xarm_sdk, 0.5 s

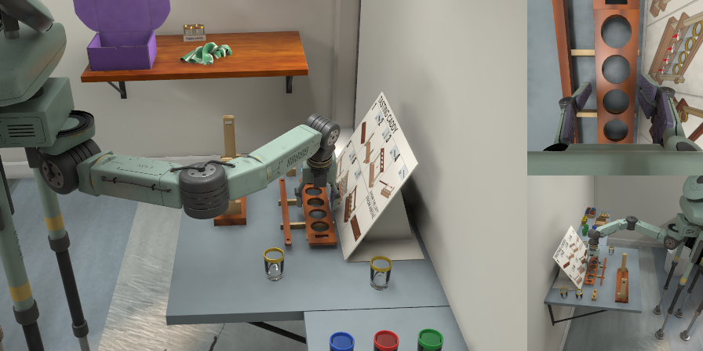R 802 142 48, -1 27 -96, 100 1 0, 76. Base. Camera 657 -1289 942, 0 87 -49, 100 -2 -2
arm.set_servo_cartesian([802.4, 141.6, 48.2, -179.8, -15.9, 90.3])
arm.set_gripper_position(539)
base.move(0.0, 0.0, 0.0)

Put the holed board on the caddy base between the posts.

arm.set_servo_cartesian([802.8, 141.6, 33.9, -179.8, -16.0, 90.2])
base.move(-0.1, -0.1, 0.0)
